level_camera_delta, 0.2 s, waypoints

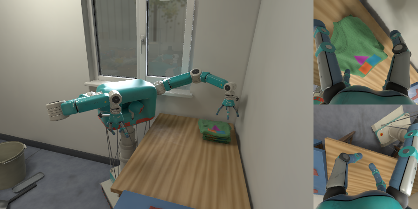R -217 562 938, 0 100 0, 68 0 74, 26, tips 0 -20 123, 96 0 108, 0 20 123, -96 0 108. L 543 579 1249, 6 100 -5, 95 -7 -30, 126, tips 0 73 123, 95 0 109, 0 -73 123, -95 0 110. Base. Camera 1560, 1 38 93, 100 -3 0

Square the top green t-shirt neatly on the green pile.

R500500500499499501501t500499500i501500500m500500500r500500500 L500509510499500501500t500501500i501500500m500500500r498500499 B500500500
